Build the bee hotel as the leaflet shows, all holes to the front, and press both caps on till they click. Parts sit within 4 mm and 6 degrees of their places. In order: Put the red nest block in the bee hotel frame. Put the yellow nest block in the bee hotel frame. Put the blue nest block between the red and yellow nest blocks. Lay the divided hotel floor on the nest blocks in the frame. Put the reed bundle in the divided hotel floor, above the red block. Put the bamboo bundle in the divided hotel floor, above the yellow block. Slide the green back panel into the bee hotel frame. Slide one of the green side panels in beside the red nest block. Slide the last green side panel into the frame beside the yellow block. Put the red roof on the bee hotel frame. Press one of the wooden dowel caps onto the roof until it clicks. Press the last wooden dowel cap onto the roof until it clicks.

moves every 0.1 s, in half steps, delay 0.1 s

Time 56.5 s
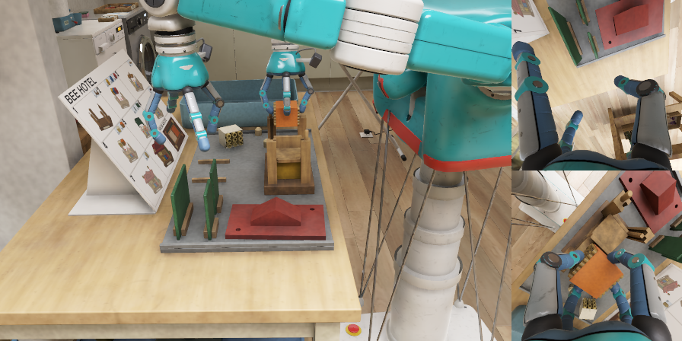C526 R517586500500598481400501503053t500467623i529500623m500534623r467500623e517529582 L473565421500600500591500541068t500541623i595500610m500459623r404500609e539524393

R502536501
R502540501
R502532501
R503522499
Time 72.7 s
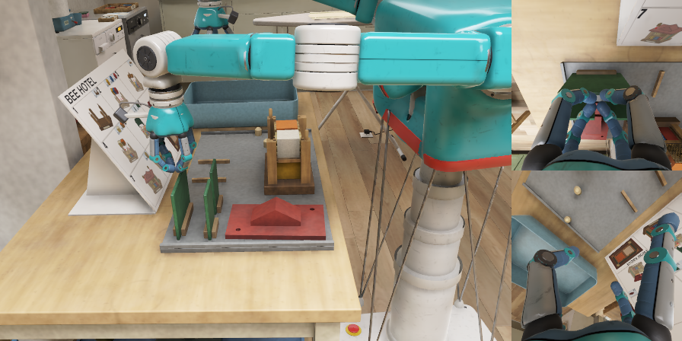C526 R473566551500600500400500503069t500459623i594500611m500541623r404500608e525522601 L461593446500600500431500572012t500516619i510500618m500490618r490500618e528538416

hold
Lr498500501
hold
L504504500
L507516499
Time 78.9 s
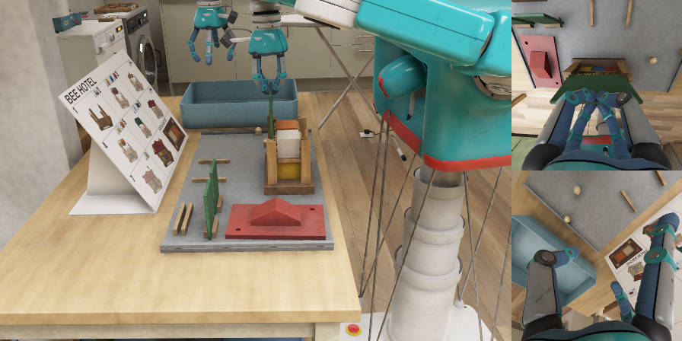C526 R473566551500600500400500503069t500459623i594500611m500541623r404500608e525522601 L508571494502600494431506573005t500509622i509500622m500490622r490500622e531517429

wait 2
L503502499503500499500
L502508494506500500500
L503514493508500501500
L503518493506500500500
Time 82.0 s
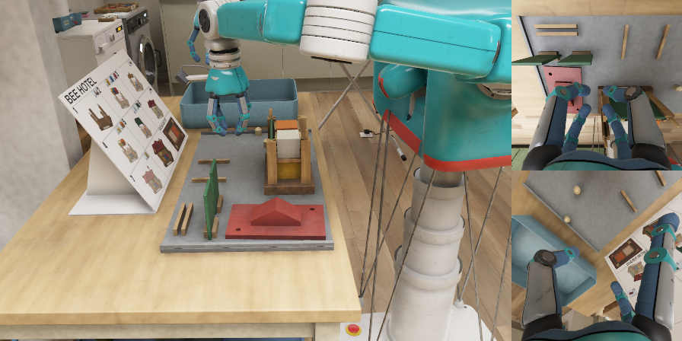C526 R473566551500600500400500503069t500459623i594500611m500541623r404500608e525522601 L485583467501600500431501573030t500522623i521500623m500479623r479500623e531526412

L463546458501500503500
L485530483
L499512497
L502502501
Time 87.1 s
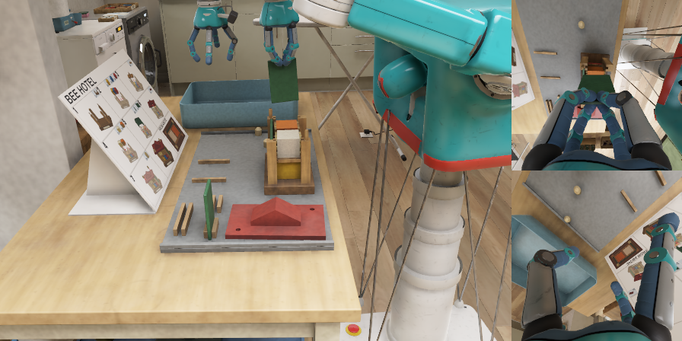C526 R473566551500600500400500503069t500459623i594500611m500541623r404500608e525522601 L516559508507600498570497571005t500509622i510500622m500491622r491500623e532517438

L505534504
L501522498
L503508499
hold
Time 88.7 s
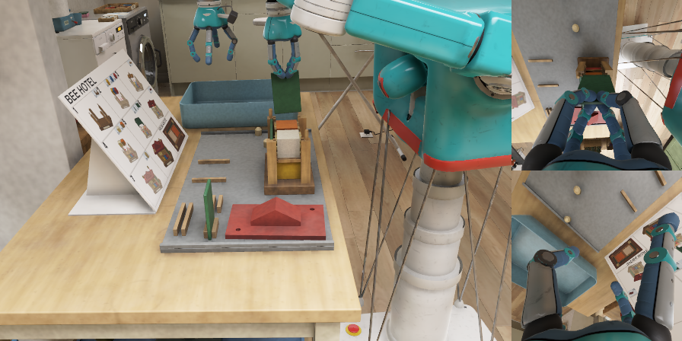C526 R473566551500600500400500503069t500459623i594500611m500541623r404500608e525522601 L517566509506600498572497569005t500509622i510500622m500491622r491500623e530521440

L499508502
L498508499
L498506499
L500508500
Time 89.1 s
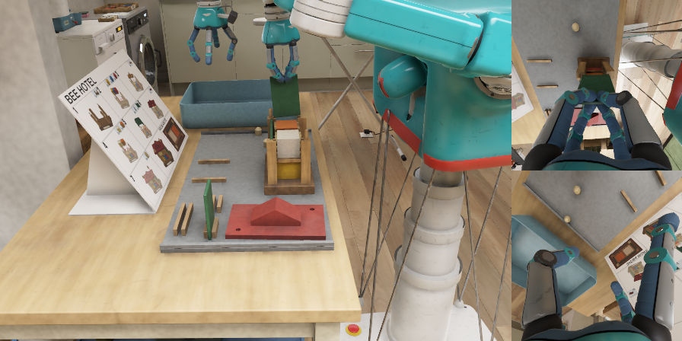C526 R473566551500600500400500503069t500459623i594500611m500541623r404500608e525522601 L516569509507600498572497569005t500509622i510500622m500491622r491500623e530522440

L502510501
L502506501
hold
hold
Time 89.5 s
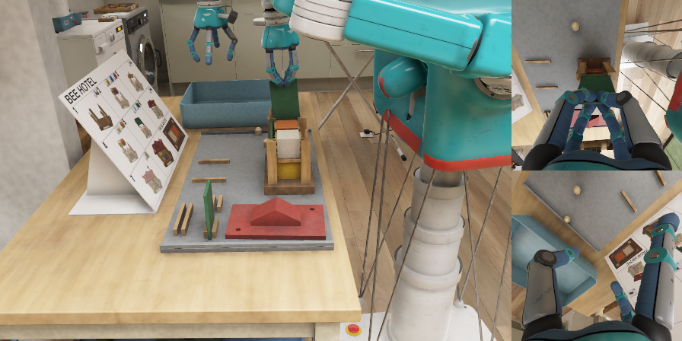C526 R473566551500600500400500503069t500459623i594500611m500541623r404500608e525522601 L516571509507600498572497569005t500509622i510500622m500491622r491500623e530523440

L506502500500500504500
L509506499501500509500
L512512498500500511500
L513516499500500511500
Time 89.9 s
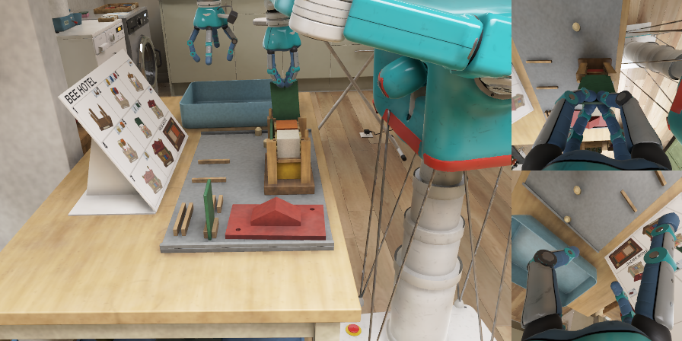C526 R473566551500600500400500503069t500459623i594500611m500541623r404500608e525522601 L517572509504600498572499569005t500509622i510500622m500491622r491500623e530523440

L511530500
L504542500
L503550499
L503550499
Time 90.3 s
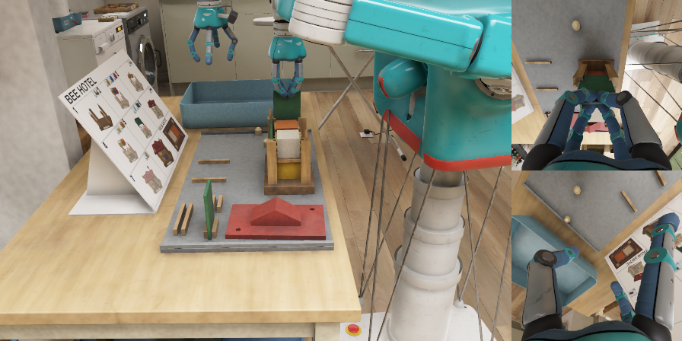C526 R473566551500600500400500503069t500459623i594500611m500541623r404500608e525522601 L518579509499600498572502569005t500509622i510500622m500491622r491500623e529525439

L504544502
L504538502
L504526500
L503516499
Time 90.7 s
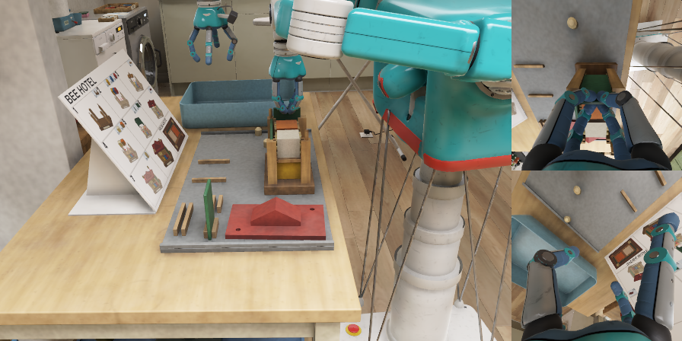C526 R473566551500600500400500503069t500459623i594500611m500541623r404500608e525522601 L518589509499600498572502569005t500509622i510500622m500491622r491500623e528531439

Li468501473m499533471r533501472
hold
hold
Lt500487493i482500489m499519488r519500489
Lt500499500i499500500m500501500r501500500
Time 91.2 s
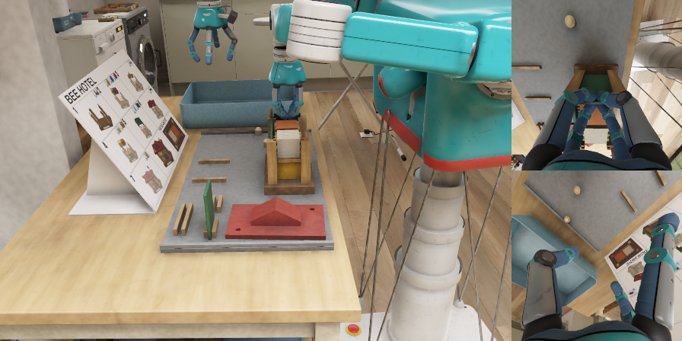C526 R473566551500600500400500503069t500459623i594500611m500541623r404500608e525522601 L518591509499600498572502569005t500509622i510500622m500491622r491500623e528532439

L503494499t500501500i501500500m500499500r499500500
L503490499t500502500i503500500m500497500r498500500
L502478501t500503499i503500499m500497499r497500499
L501464498t500508499i508500499m500492499r491500499
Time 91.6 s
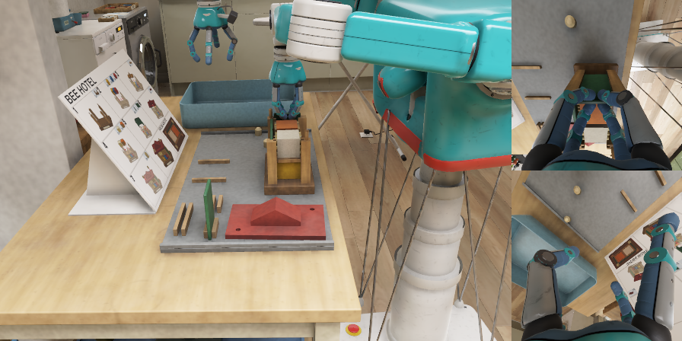C526 R473566551500600500400500503069t500459623i594500611m500541623r404500608e525522601 L518591509499600498572502569010t500512623i512500623m500488623r488500624e528532439

L492452484500490500500t500510499i511500500m500490500r489500499
L481448464500478500500t500508500i507500501m500493501r491500500
L463464432502458501500t500503501r496500501
L449486405502440501500
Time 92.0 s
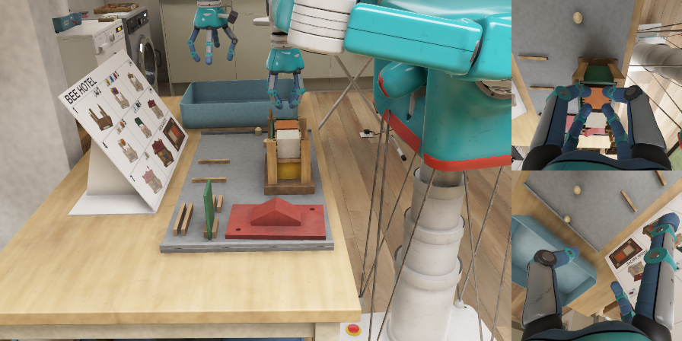C526 R473566551500600500400500503069t500459623i594500611m500541623r404500608e525522601 L516582506500600498567502574028t500521622i521500622m500480623r479500622e528527435

L440498390500432500500
L437500387500430500500
L439498387502430501500
L438498385502428501500
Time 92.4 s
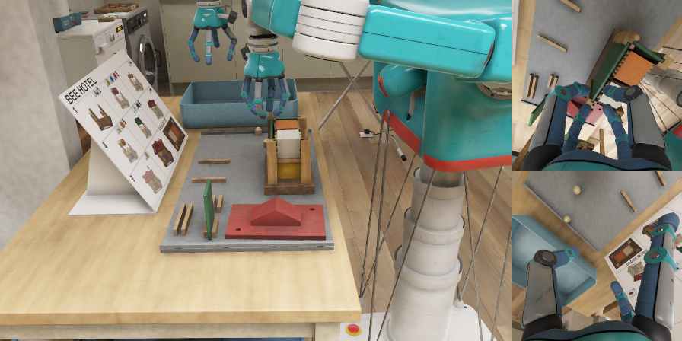C526 R473566551500600500400500503069t500459623i594500611m500541623r404500608e525522601 L503580484500600499526501597029t500521623i522500623m500479623r478500623e530526417

L437496387500430500500
L436498389499430502500
L438498389499430502500
L440502390499432502500
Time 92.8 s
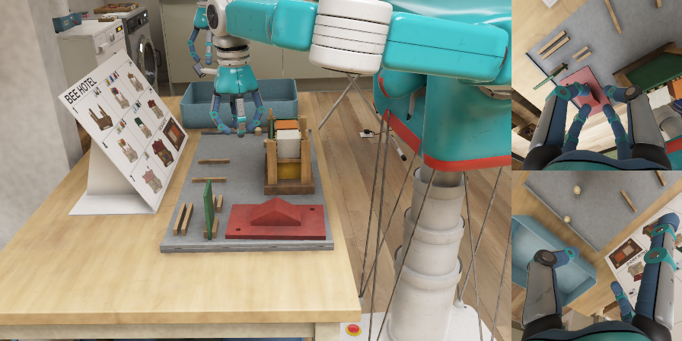C526 R473566551500600500400500503069t500459623i594500611m500541623r404500608e525522601 L489580459500600500473500596029t500521623i522500623m500479623r478500623e534527402

L449526405499440502500
L461552427499454502500
L478558458500474500500
L493544486
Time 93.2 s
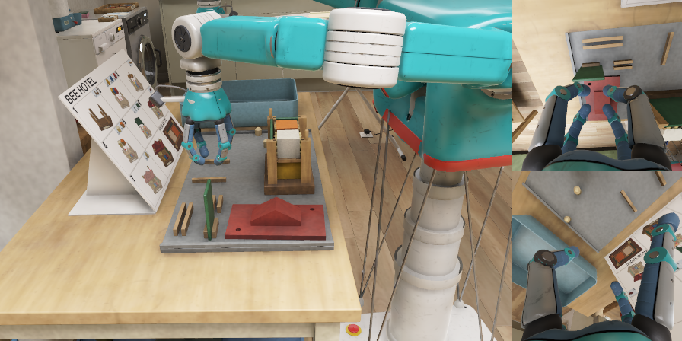C526 R473566551500600500400500503069t500459623i594500611m500541623r404500608e525522601 L478586439500600500434500575029t500521623i522500623m500479623r478500623e536531395

L500522500
hold
L502498501
hold
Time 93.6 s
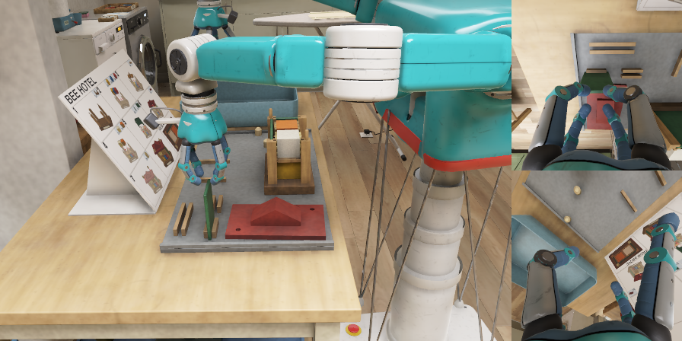C526 R473566551500600500400500503069t500459623i594500611m500541623r404500608e525522601 L477593437500600500431499573029t500521623i522500623m500479623r478500623e536534394

hold
hold
L500508500500498500500e498498504
L500522500
L500526500
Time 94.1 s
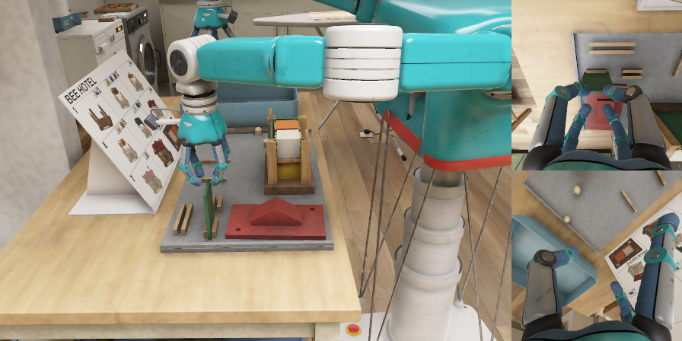C526 R473566551500600500400500503069t500459623i594500611m500541623r404500608e525522601 L477594437500600500431500573029t500521623i522500623m500479623r478500623e536534395

L503522499
L503510499
L502502501
hold
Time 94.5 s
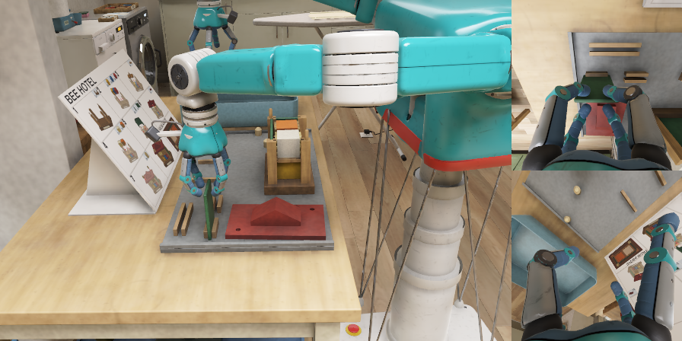C526 R473566551500600500400500503069t500459623i594500611m500541623r404500608e525522601 L477599437500600500431500572029t500521623i522500623m500479623r478500623e536536395

hold
Lt500495500i497500500m500504500r505500500
Li496500500m500505500r506500500
Lt500494500i496500500m500505500r506500500
Lt500494500i496500501m500505500r506500500
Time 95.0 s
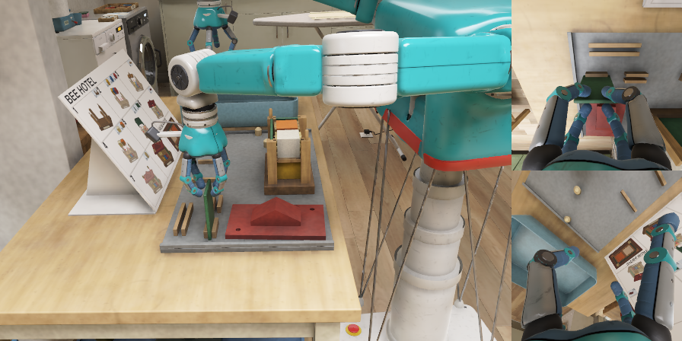C526 R473566551500600500400500503069t500459623i594500611m500541623r404500608e525522601 L477599437500600500431500572023t500518623i520500623m500481623r481500624e536536395

Lt500495500i496500501m500505500r506500500
Lt500494500i495500500m500506500r506500500
Lt500494500i494500500m500506500r507500500
Lt500500499i493500499m500506499r502500499
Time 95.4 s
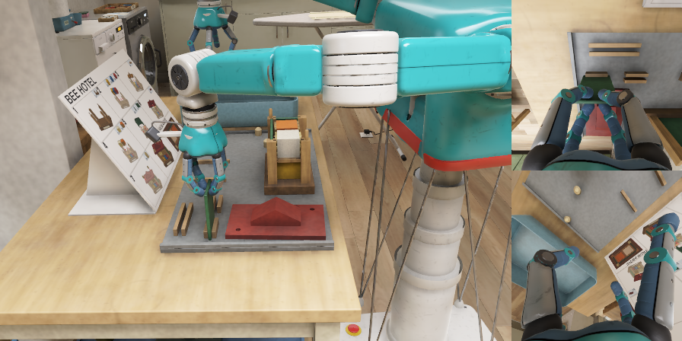C526 R473566551500600500400500503069t500459623i594500611m500541623r404500608e525522601 L477599437500600500431500572012t500512624i515500624m500487624r487500624e536536395

Li494500499m500501499
Lt500496498i497500498m500504498r506500497
Lt500485493i485500491m500517490r520500490
Lt500477486i473500480m500529479r531500478
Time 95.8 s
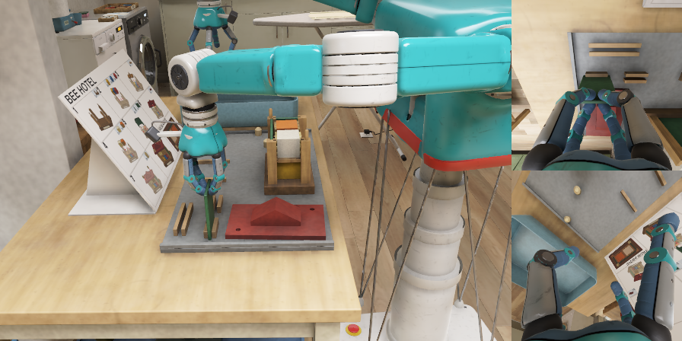C526 R473566551500600500400500503069t500459623i594500611m500541623r404500608e525522601 L476599437500600500431500572010t500512623i511500624m500488624r488500624e536536395

L502496501t500473480i466500471m500536469r537500468
L502488501i467500472m500534471r536500469
L502474501t500474481
L504448502499502502500
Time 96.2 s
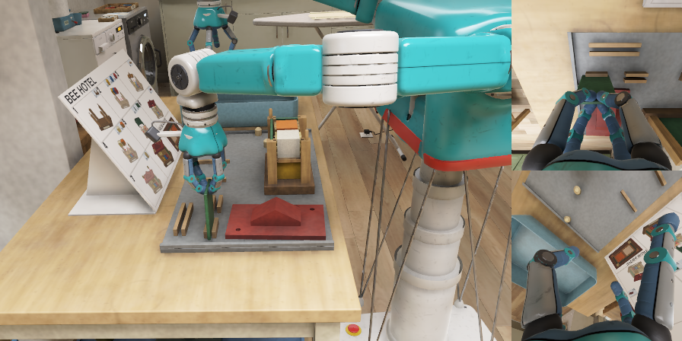C526 R473566551500600500400500503069t500459623i594500611m500541623r404500608e525522601 L477598437500600500431500572005t500509623i510500622m500491623r491500623e536536395

L510426508499508502500
L529420525498530499500
L550426545496554498500
L566442560496572500500
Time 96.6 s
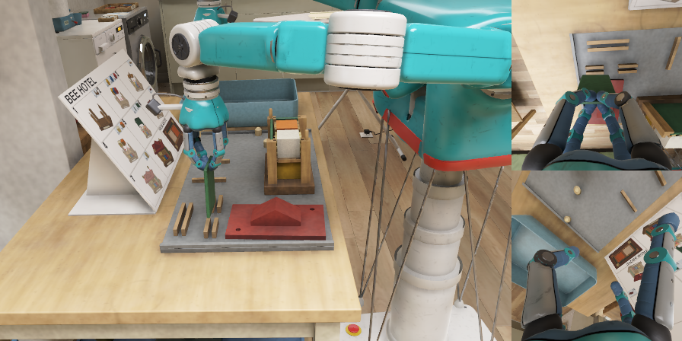C526 R473566551500600500400500503069t500459623i594500611m500541623r404500608e525522601 L479585439499600500438500579005t500509623i510500622m500491623r491500623e537530395

L575456569497580503500
L578462572497584503500
L578464572497586501500
L578464572497586501500
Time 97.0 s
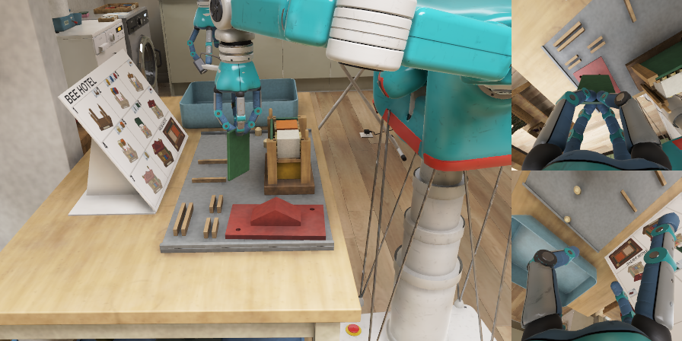C526 R473566551500600500400500503069t500459623i594500611m500541623r404500608e525522601 L494575453496600497491502600005t500509623i510500622m500491623r491500623e538524395

L577466569497584503500e495476526
L575466569498580504500
L569468564499574502500
L549476544499552502500
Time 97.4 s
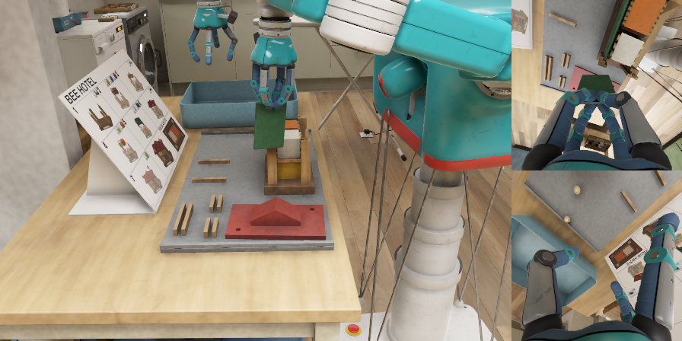C526 R473566551500600500400500503069t500459623i594500611m500541623r404500608e525522601 L510568468492600498551505586005t500509623i510500622m500491623r491500623e537519400

L527486522500530500500
hold
L504496502
hold
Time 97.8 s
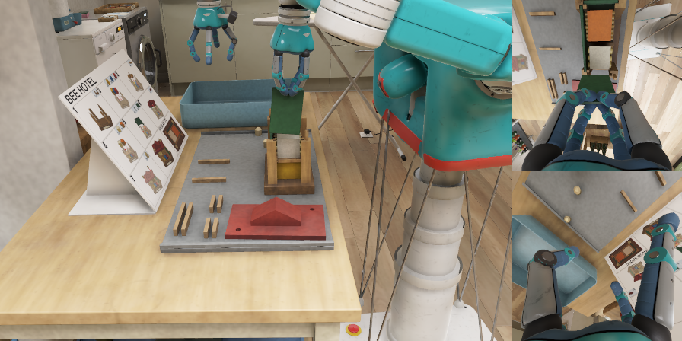C526 R473566551500600500400500503069t500459623i594500611m500541623r404500608e525522601 L517565474492600500572506569005t500509623i510500622m500491623r491500623e536518404

hold
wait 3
L504500502
L506504500498500499500
L506504500
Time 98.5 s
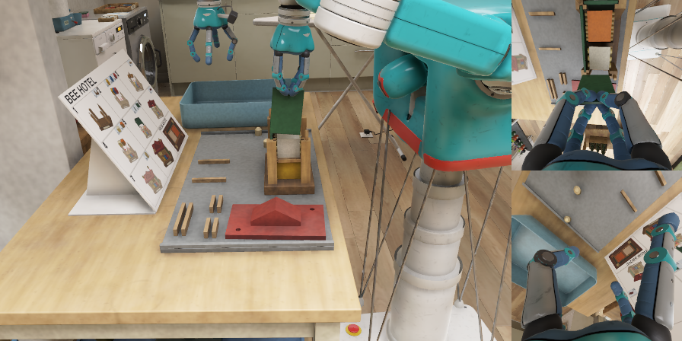C526 R473566551500600500400500503069t500459623i594500611m500541623r404500608e525522601 L517566475492600500572506569005t500509623i510500622m500491623r491500623e536518404

L506504500497500497500
L506506500
L506508500
L506508500
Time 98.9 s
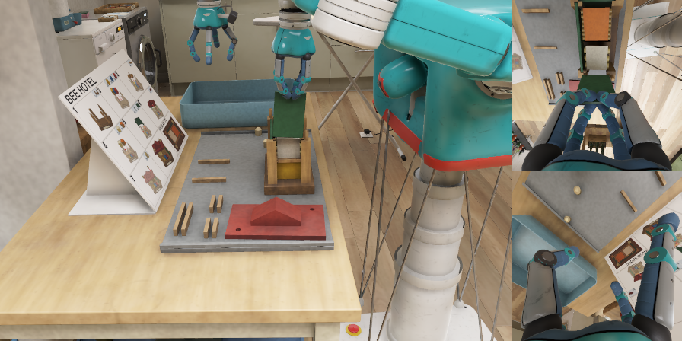C526 R473566551500600500400500503069t500459623i594500611m500541623r404500608e525522601 L518567475494600498572506569005t500509623i510500622m500491623r491500623e536518405

L506508500
L504508500
L504510500
hold
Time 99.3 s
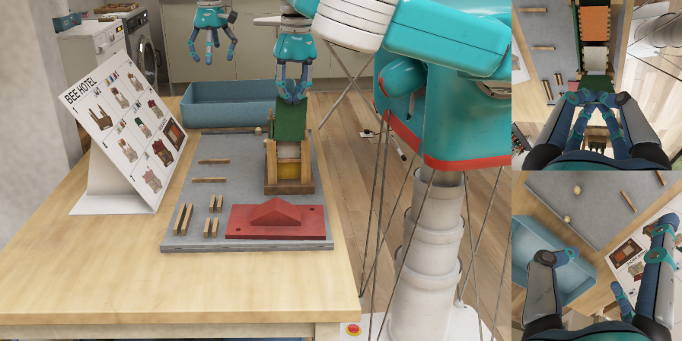C526 R473566551500600500400500503069t500459623i594500611m500541623r404500608e525522601 L519570475494600498572506569005t500509623i510500622m500491623r491500623e535519404

hold
L502498501
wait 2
L498500499501500498500
L494506500500500494500
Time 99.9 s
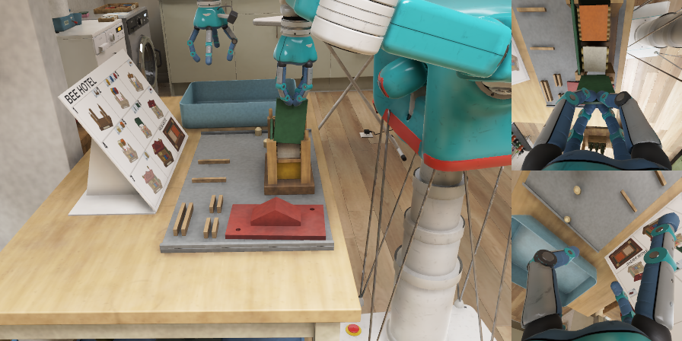C526 R473566551500600500400500503069t500459623i594500611m500541623r404500608e525522601 L519571475494600498572506569005t500509623i510500622m500491623r491500623e535520404

L491512501500500489500
L491518501500500489500
L496530500
L500540500
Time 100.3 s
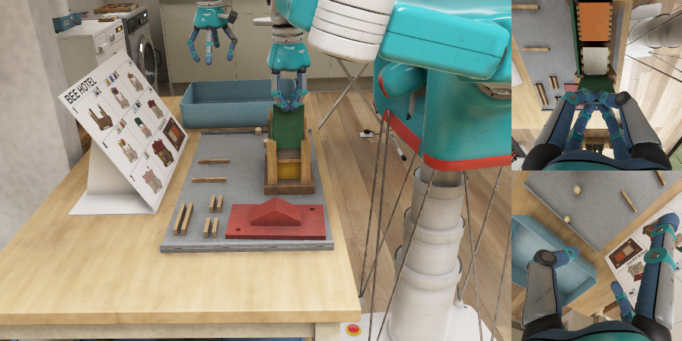C526 R473566551500600500400500503069t500459623i594500611m500541623r404500608e525522601 L517575475501600499572500569005t500509623i509500622m500491623r491500623e534523405

L502548501500500500500
L504552502
L504546502
L503536499
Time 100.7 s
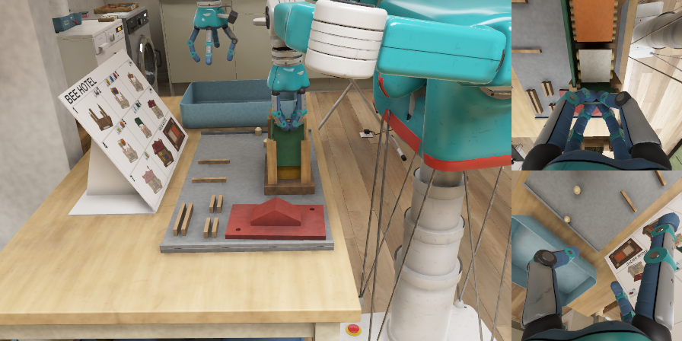C526 R473566551500600500400500503069t500459623i594500611m500541623r404500608e525522601 L517585475501600498572500569005t500509623i509500622m500491623r491500623e532529405

L503526499
L502516501
hold
Lt499475482i468501472m499534471r536501469
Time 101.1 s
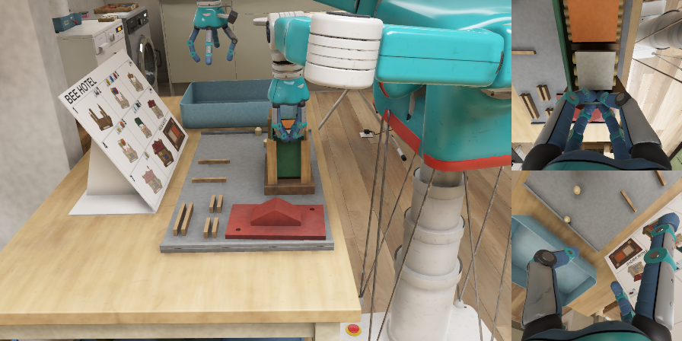C526 R473566551500600500400500503069t500459623i594500611m500541623r404500608e525522601 L517591475501600498572501569005t500509623i509500622m500491623r491500623e532532405

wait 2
Lt500486492i481500488m499520488r521501487
Lt500500499i499500500m500501500r501500500
L503494499t500501500i501500500m500499500r499500500
L503492499t500502500i503500500m500497500r498500500
L502488501t500503499i503500499m500497499r497500499
